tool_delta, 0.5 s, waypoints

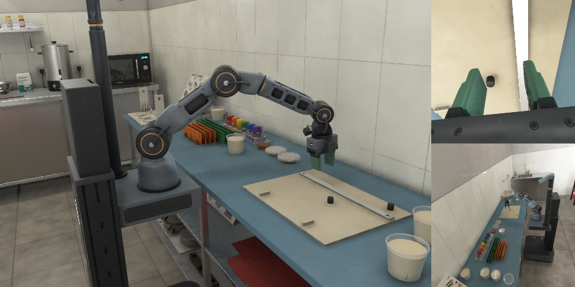R 358 474 1233, 8 100 4, 88 -9 46, 49. Base. Camera 1390, -1 30 95, 100 4 0

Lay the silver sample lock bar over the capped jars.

R456536532500499505500 B500500500
